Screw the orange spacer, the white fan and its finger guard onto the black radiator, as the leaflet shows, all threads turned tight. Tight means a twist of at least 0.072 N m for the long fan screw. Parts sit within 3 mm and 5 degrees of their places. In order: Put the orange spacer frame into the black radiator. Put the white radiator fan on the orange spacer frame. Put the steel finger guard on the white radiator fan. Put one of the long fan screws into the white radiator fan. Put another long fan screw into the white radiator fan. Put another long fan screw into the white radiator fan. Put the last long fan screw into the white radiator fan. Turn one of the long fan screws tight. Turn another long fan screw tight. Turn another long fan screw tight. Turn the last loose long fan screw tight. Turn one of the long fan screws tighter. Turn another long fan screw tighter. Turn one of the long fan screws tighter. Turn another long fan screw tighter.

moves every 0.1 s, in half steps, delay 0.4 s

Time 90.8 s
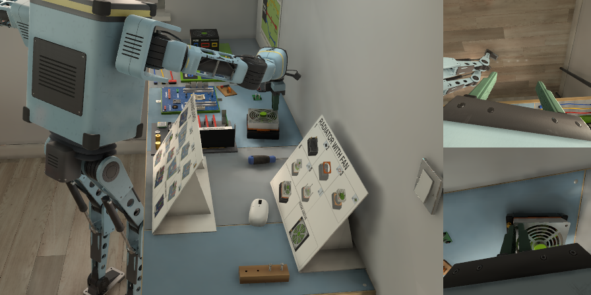C532 R560739710506600498510497401007e528672640 L344696756498600500519500598082e274649727

R499502497500612500500
R499502497499612502500
R499502497499610502500
R499502497499610502500
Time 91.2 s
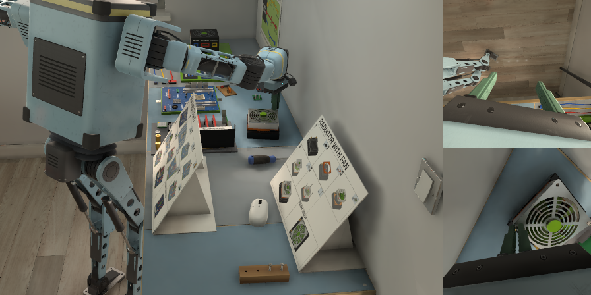C532 R561739710503600496433499426007e526673643 L344696756498600500519500598082e274649727

R497502497499602502500
R497502497499564502500
hold
hold
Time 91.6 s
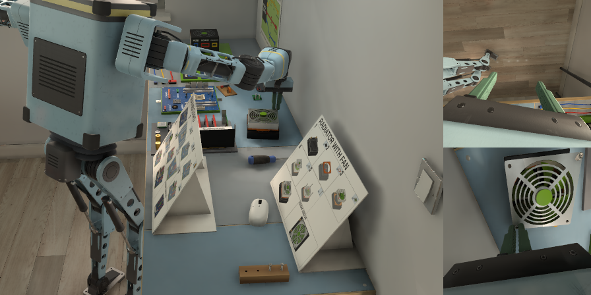C532 R561739710499600497400499501007e525674644 L344696756498600500519500598082e274649727

hold
R500500500500500500500
hold
hold
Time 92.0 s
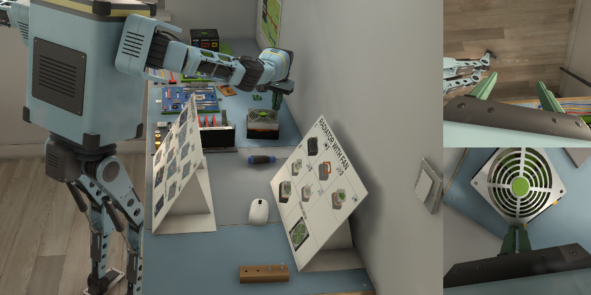C532 R561739710497600499412498548007e525675643 L344696756498600500519500598082e274649727

hold
R500500500500500500513
hold
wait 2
R498496499
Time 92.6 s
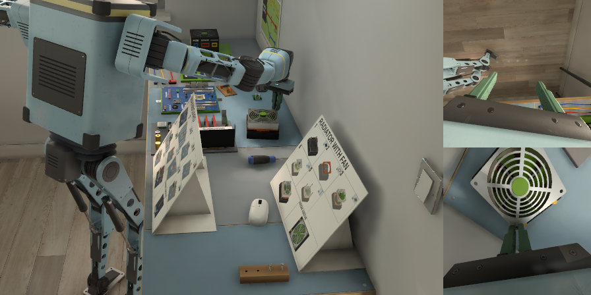C532 R561739710497600499412498548007e525675643 L344696756498600500519500598082e274649727

R498484499500498500500
R498466495500492500500
R499442485500478500500
R500424472500462500500
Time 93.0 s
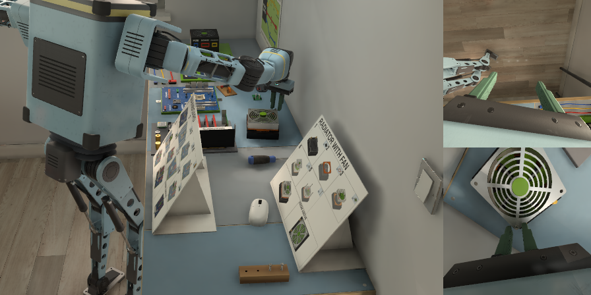C532 R561739710497600499413498548020e525675643 L344696756498600500519500598082e274649727

R500412460501442498500
R499408451501428496500
R500408449503424499500
R500412449503426499500
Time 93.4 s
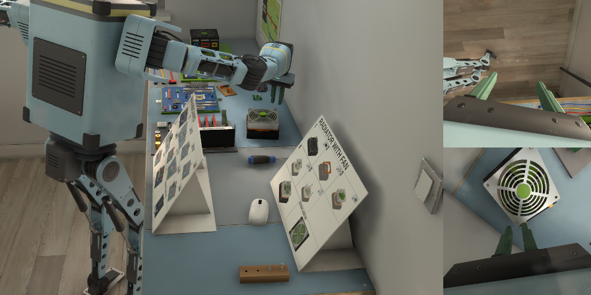C532 R561730708498600498407499538020e528672640 L344696756498600500519500598082e274649727

R498418452503430499500
R500430460500442500500
R501452475500460500500
R498474487499476502500
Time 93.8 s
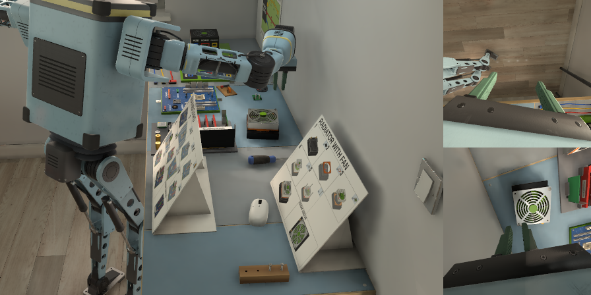C532 R561710697501600499401501486020e533664626 L344696756498600500519500598082e274649727

R500490494
hold
hold
hold
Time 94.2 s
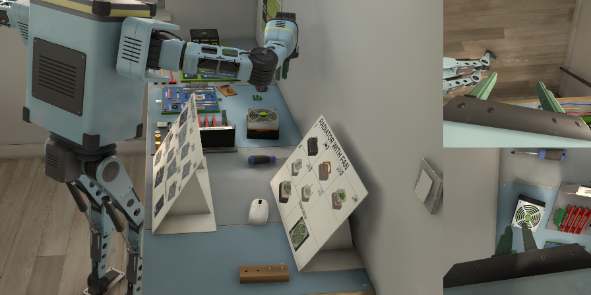C532 R561697689502600500414502450020e534658617 L344696756498600500519500598082e274649727

B500500498
B499498492
B497494482
B496491471
R502500494502500501500 B494488460
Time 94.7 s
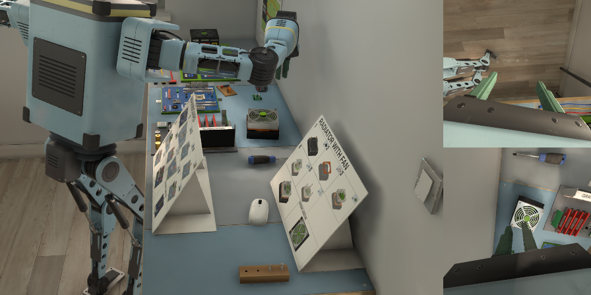C532 R561696689502600500415501448020e535657617 L344696756498600500519500598082e274649727

R501500498 B493486451
B491484443
B490482436
B489480431
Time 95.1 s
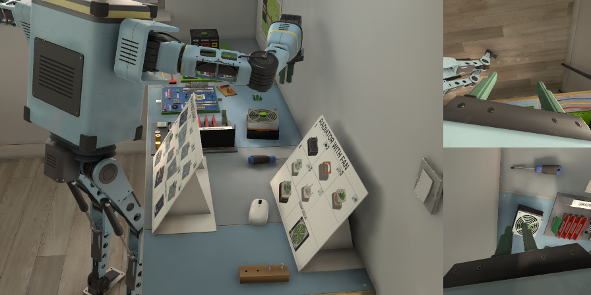C532 R564696675502600499411501454020e534657608 L353696757498600500525500597082e280649731

B489479426
B488478423
R500500500 B488477422
B488478423
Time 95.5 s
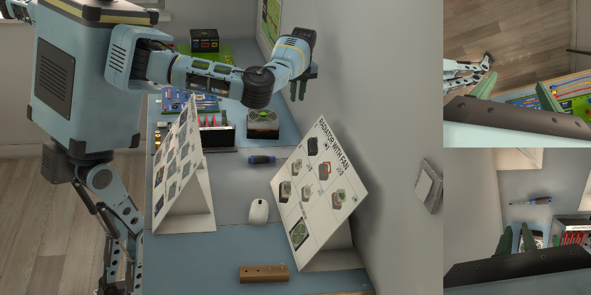C532 R570696637502600500404501471020e529657577 L377696755498600500543500590082e299649743

B488479424
B488479427
B490480432
B491482438
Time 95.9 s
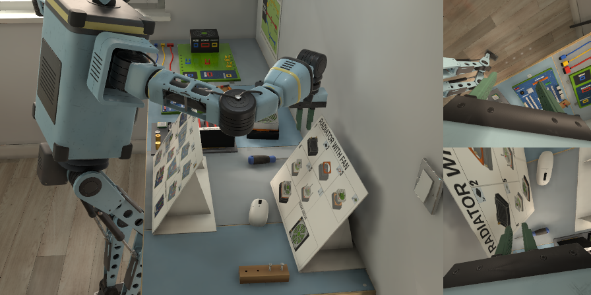C532 R568696586501600499400501494020e513657539 L408696746498600501563500578082e328649753

B492485446
B493487455
B495490464
B496492474
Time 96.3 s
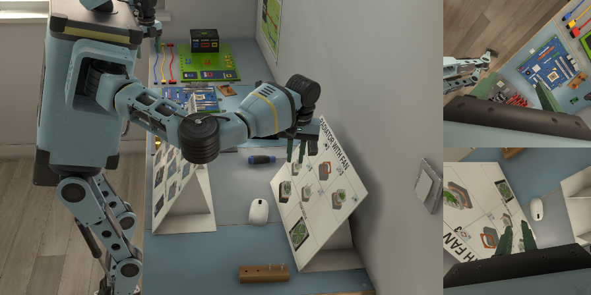C532 R554696541501600499401501516020e490657506 L433696732499600501578500563082e358649755

B498495484
hold
hold
hold
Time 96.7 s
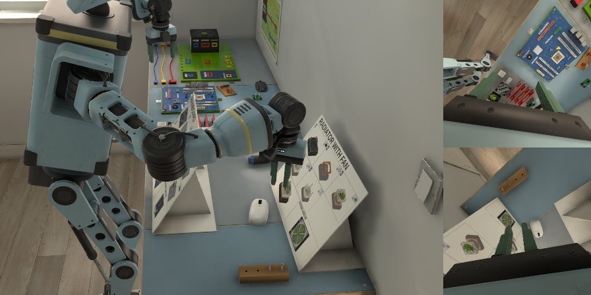C532 R542696516501600499404501528020e472657488 L446696721499600501585500552082e377649754

hold
hold
hold
hold
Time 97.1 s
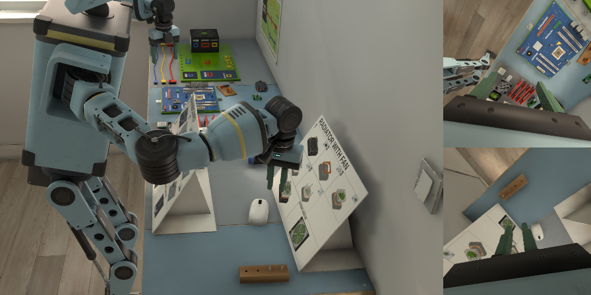C532 R540696513501600499405501530020e468657485 L448696720499600501586500550082e380649753

hold
R500512496500494500500
R498528488500486500500
R496552477500472500500
R497572470499460498500
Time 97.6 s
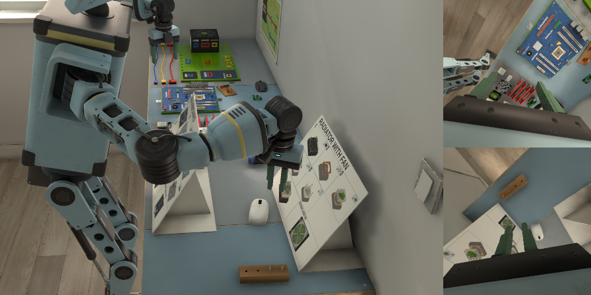C532 R540696513501600499405501530020e468657485 L448696720499600501586500550082e380649753

R496590463499452498500
R496596459500448500500
R495600457500446500500
R496598459501446497500
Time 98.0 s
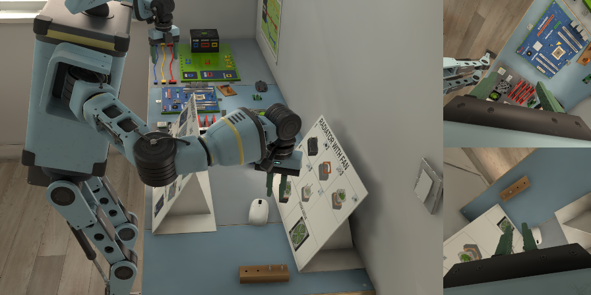C532 R540702510501600499402501519020e467659484 L448696720499600501586500550082e380649753

R495592462502450499500
R495580466500456500500
R497556479499472498500
R498532492499488498500
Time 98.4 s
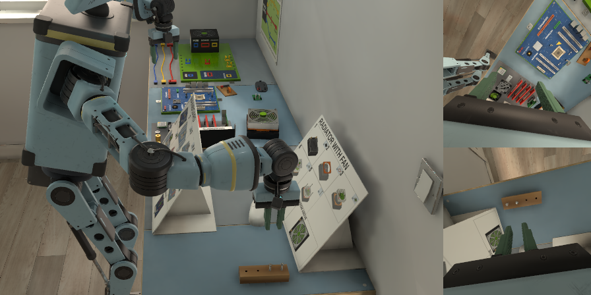C532 R539723502501600499402501480020e463664482 L448696720499600501586500550082e380649753

R499516498
R500510500
hold
hold
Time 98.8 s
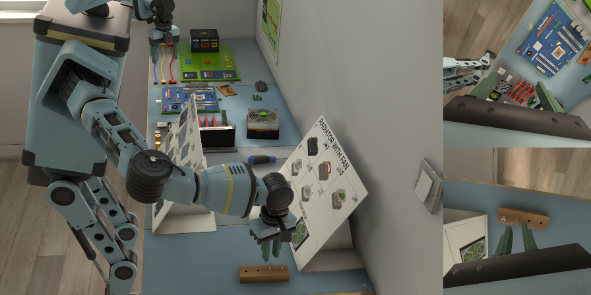C532 R539741495502600500413501451020e462670483 L448696720499600501586500550082e380649753

hold
hold
hold
R502506499498500501500
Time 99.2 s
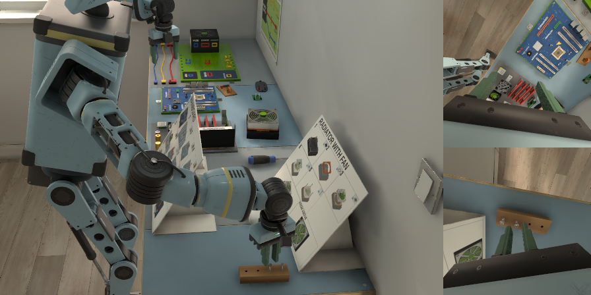C532 R539743495502600500414502450020e462670484 L448696720499600501586500550082e380649753

R503512496
R502514499
R500514500498500501500
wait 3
R500500500500500500480
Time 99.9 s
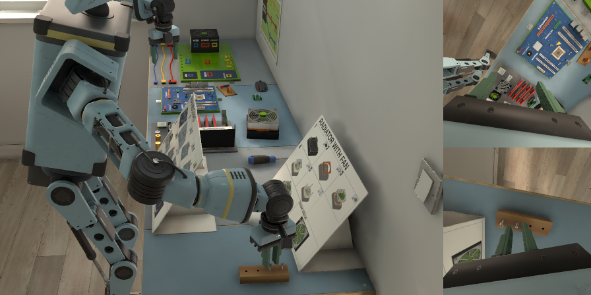C532 R539745494501600499414501450020e463671485 L448696720499600501586500550082e380649753

hold
hold
hold
R500496500
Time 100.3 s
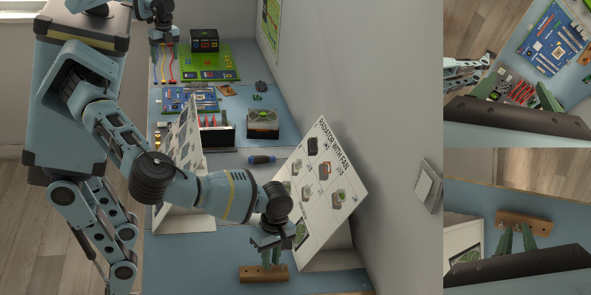C532 R539746494501600499414500450020e464672485 L448696720499600501586500550082e380649753

R500490500
R502482499
R502474499
R500472500
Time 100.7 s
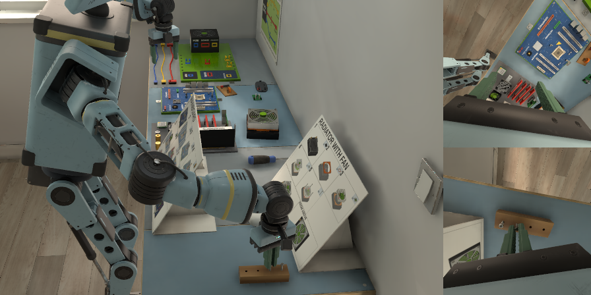C532 R539746494501600499414500450008e464672485 L448696720499600501586500550082e380649753

R500478500
R500488500
hold
R500498500
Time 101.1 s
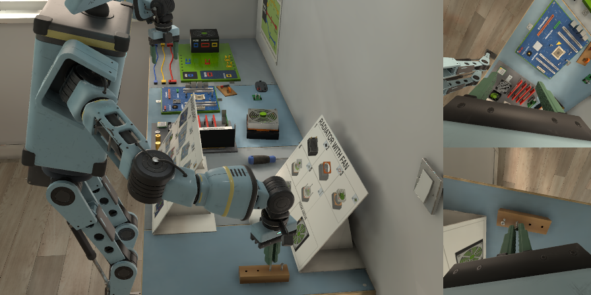C532 R539741494501600499414500450008e463670484 L448696720499600501586500550082e380649753

hold
R500500500
hold
hold
R500490504
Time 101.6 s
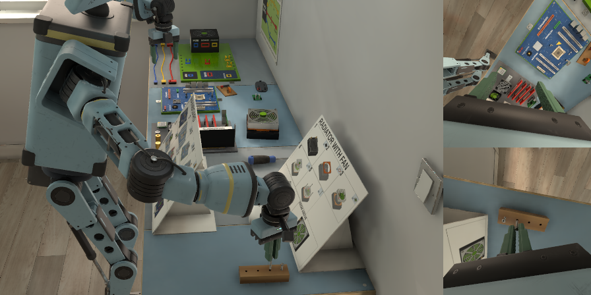C532 R539739494501600499414500450008e463669483 L448696720499600501586500550082e380649753

R501476511
R503452521502500499500
R503432530
R504416537
R505410543
R503408544
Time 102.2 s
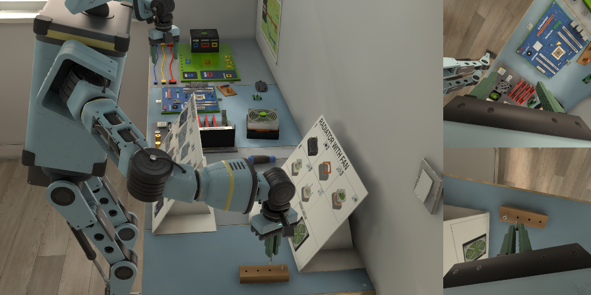C532 R539735496501600499414500450008e463668483 L448696720499600501586500550082e380649753

R503408544
R503414539
R503426535501500502500
R504448523
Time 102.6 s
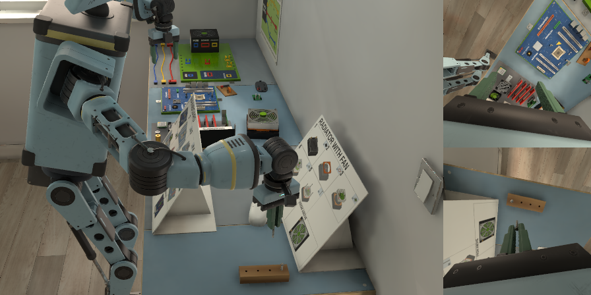C532 R540717504502600499414501450008e464663482 L448696720499600501586500550082e380649753

R503468514
R501484506
hold
hold
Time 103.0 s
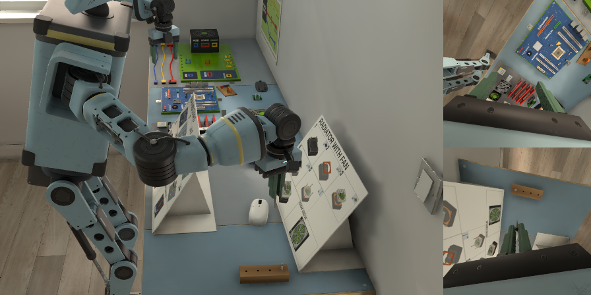C532 R540699512502600499413501450008e467658484 L448696720499600501586500550082e380649753

R500502500
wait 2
B500501503
B501503510
B503506521
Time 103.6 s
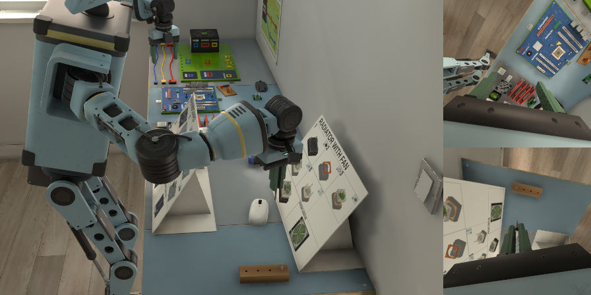C532 R540696513501600499413501450008e469657485 L448696720499600501586500550082e380649753

B505510532
B506514542
B506516551
B507518559
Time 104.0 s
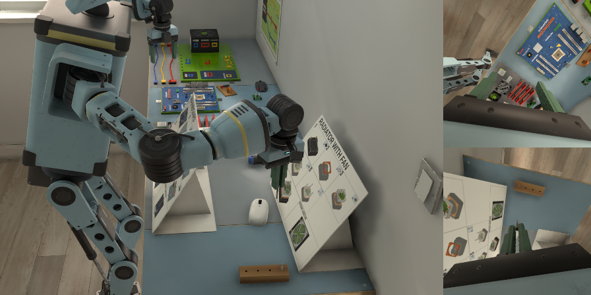C532 R542696517501600499414501448008e470657486 L446696721499600501585500552082e379649754

B508521566
B509523571
B509524575
B509524578
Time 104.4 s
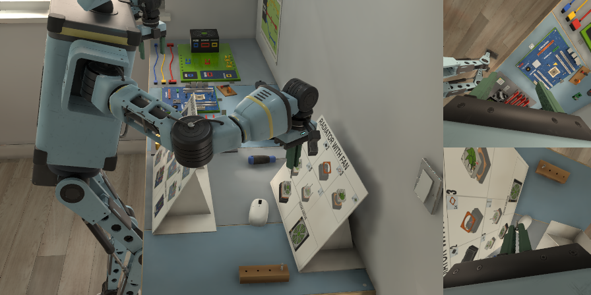C532 R555696544501600499422501437008e486657501 L432696733499600501577500563082e363649755

B509525579
B509524577
B509523574
B508522571
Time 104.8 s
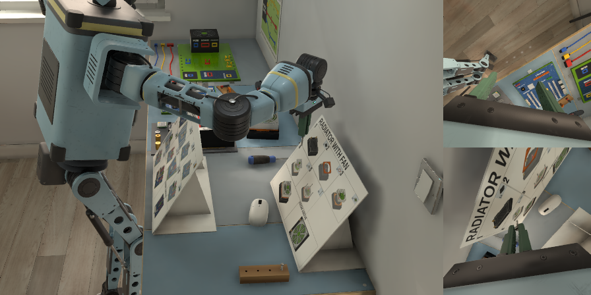C532 R568696590501600500438500421008e510657532 L406696748499600501561500579082e334649754

B508521565
B507519558
B506516550
B505512541
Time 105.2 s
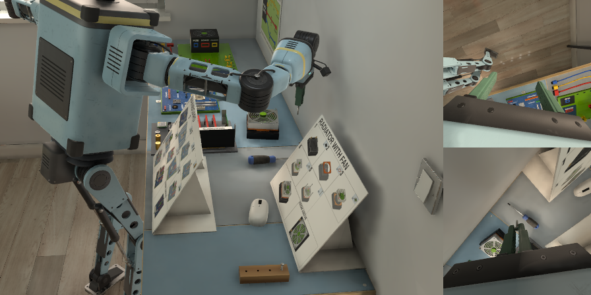C532 R570696641501600500458500409008e527657571 L376696756499600500541500591082e304649746

R501500498 B504509531
B503506520
B501503509
hold
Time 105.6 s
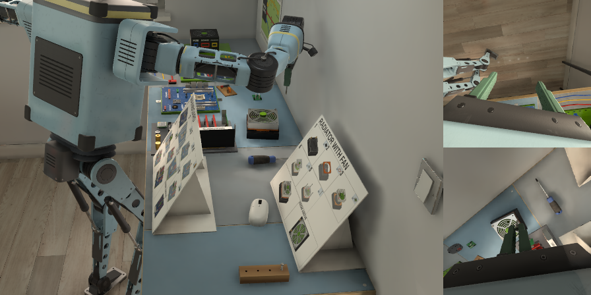C532 R564696677502600500474500403008e533657604 L353696758499600500525500597082e283649735

hold
hold
hold
hold
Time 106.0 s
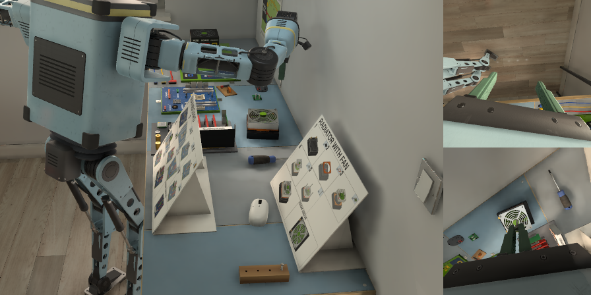C532 R561696688502600500479500402008e534657616 L346696758499600500520500598082e276649730

R492508506500488500500
R483518513500474500500
R469534527500452500500
R456548540499430502500
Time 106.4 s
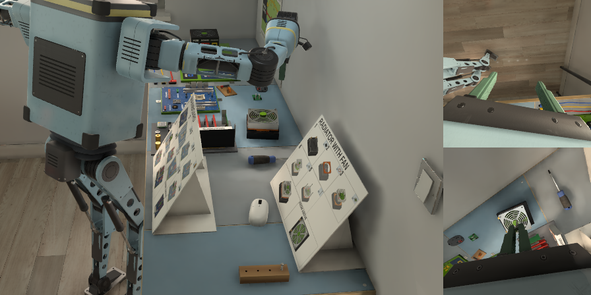C532 R561696687502600500479501402008e534657615 L346696758498600500520500598082e276649730

R446560547497414501500
R440566551498406499500
R439568553500404500500
R439568553499404502500
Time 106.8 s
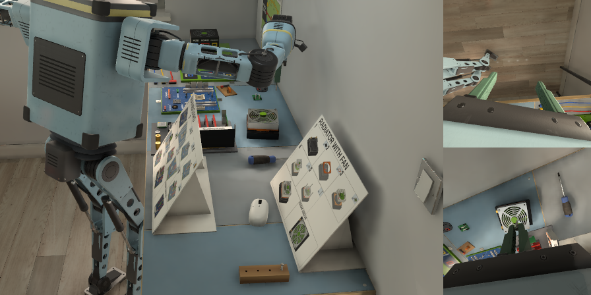C532 R556702692501600500507500400008e534658617 L346696758498600500520500598082e276649730

R445564549500410500500
R452556540500424500500
R471542524500454500500
R488526511500480500500
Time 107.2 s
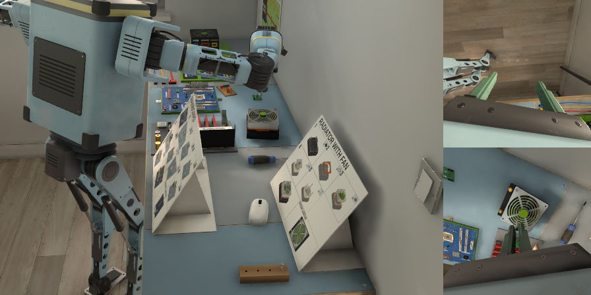C532 R543716703501600499570498429008e532664625 L346696758498600500520500598082e276649730

R497514501
R500508500
R500504500
hold
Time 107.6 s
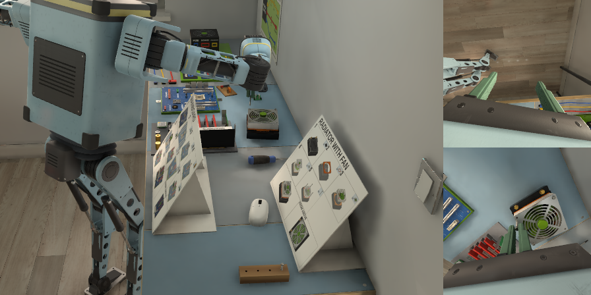C532 R535726710502600499594498467008e530669633 L346696758498600500520500598082e276649730

hold
hold
hold
R502502501502500501500
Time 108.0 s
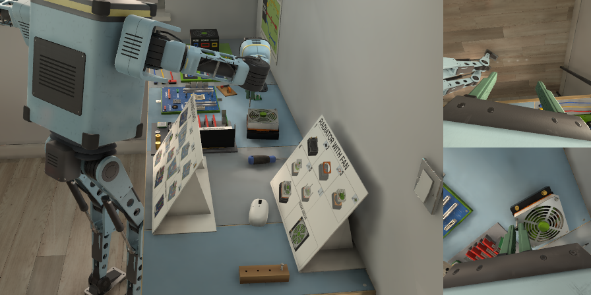C532 R534729710502600499595498469008e530670633 L346696758498600500520500598082e276649730

R503506499
R503510497504500501500
R501508498
R500504500
R499504502
hold
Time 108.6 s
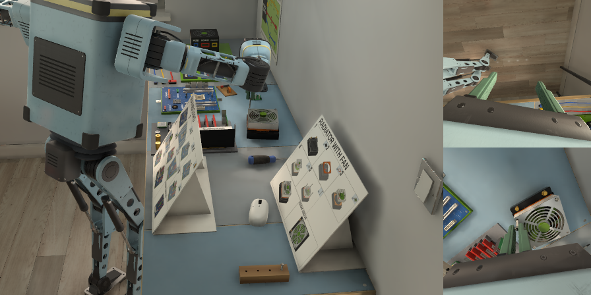C532 R535729710502600500595499469008e530671633 L346696758498600500520500598082e276649730

R500504500
R501504498
R501508498
R500510500
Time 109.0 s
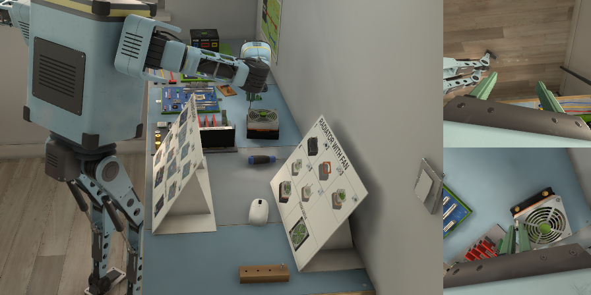C532 R535731710501600501595499469008e529671632 L346696758498600500520500598082e276649730

R500512500
R500512500
R500512500
R500512500
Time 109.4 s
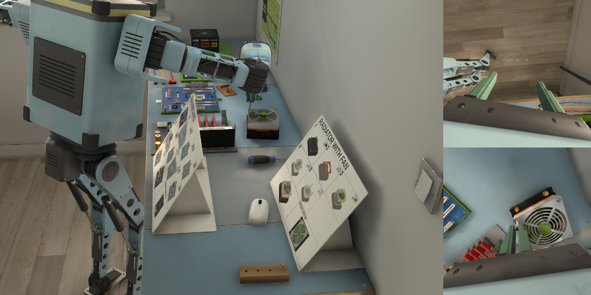C532 R535732710501600501595499469008e529672632 L346696758498600500520500598082e276649730

R500512500
R500510500
R500510500
R500512500
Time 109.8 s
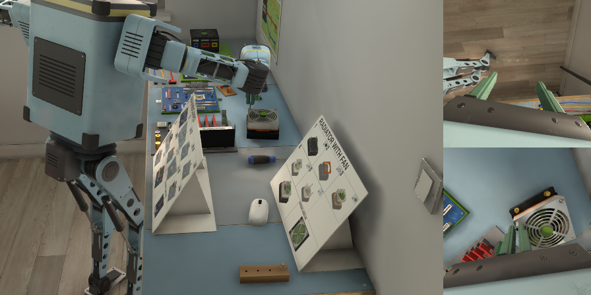C532 R535735710501600501595499469008e529673632 L346696758498600500520500598082e276649730

R500512500
R500510500
R500512500
R500512500
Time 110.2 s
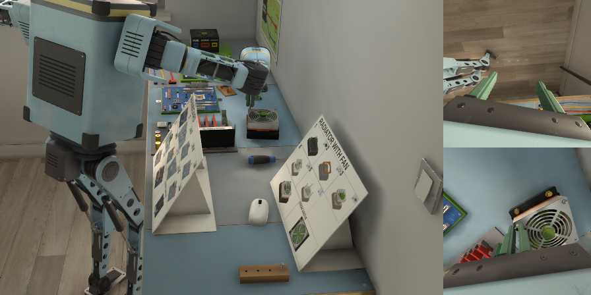C532 R535737710501600501595499469008e529674632 L346696758498600500520500598082e276649730

hold
R500500500
hold
hold
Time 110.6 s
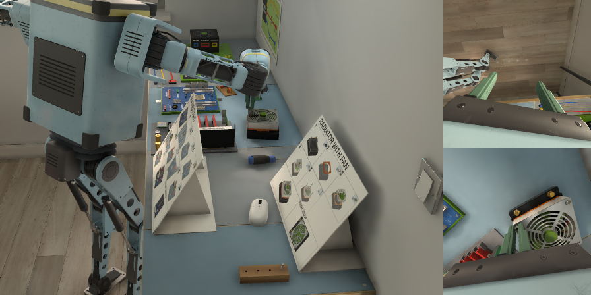C532 R535740710501600501595499469008e528675633 L346696758498600500520500598082e276649730

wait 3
R501500498498546499500
R501500498498590499500
R501500498500606500500
R501500498500608500500
R501500498500610500500
